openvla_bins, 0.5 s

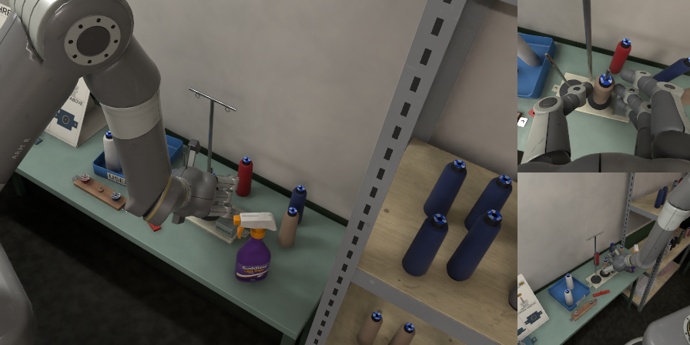R -110 34 1151, 25 -2 97, 94 26 -23, 36, tips 0 -31 176, 30 36 178, 0 28 181, -30 36 178. Camera 1642, 10 -70 -70

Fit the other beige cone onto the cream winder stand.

128 128 128 128 128 128 83 128 125 128 128 126 128 128 133 126 128 126 128
